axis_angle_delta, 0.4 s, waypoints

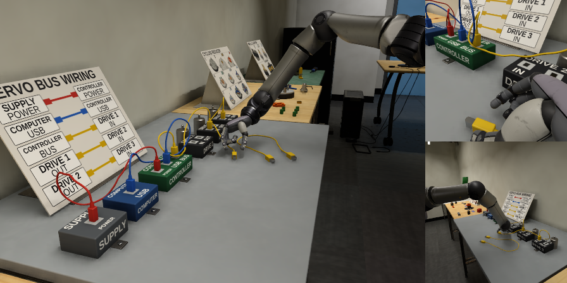R 477 -363 854, 15 70 -69, 98 -21 0, 21, tips 12 16 104, 12 63 105, 6 36 62, -8 34 56. Base. Camera 735 638 1209, -18 -93 -31, -98 19 0

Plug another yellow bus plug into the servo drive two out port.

position: 0.0 0.0 -2.3; rotation: 0.87 -0.49 0.06 0.8; gripper: 1.4; thumb: 0.1 0.7 -0.1; index: 0.1 -0.6 -0.1; middle: 0.0 0.0 0.0; ring: 0.0 0.0 -0.1
base: 0.0 0.0 0.0
